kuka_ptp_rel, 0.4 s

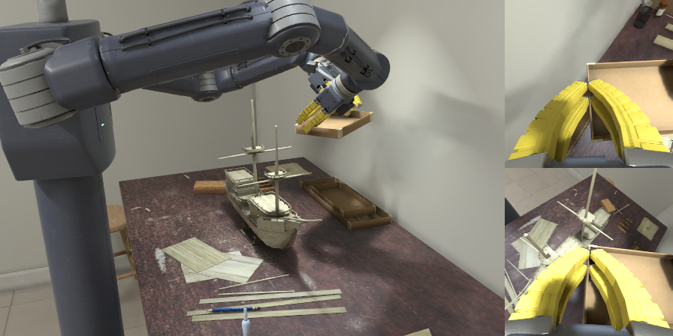R joints 104 2 -126 64 -29 80 -133, 577 144 333, -50 56 -66, 68 73 10, 0. L joints 61 47 -48 92 100 -74 -165, 742 262 336, 52 -52 -67, -66 -75 7, 0. Camera 314 -1202 666, 8 95 -31, 99 -10 -4

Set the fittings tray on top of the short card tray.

R: PTP_REL {A1 0.06, A2 0.07, A3 0.01, A4 0.24, A5 0.03, A6 -0.16, A7 0.12}
R: GRIP(21.0)
L: GRIP(0.1)
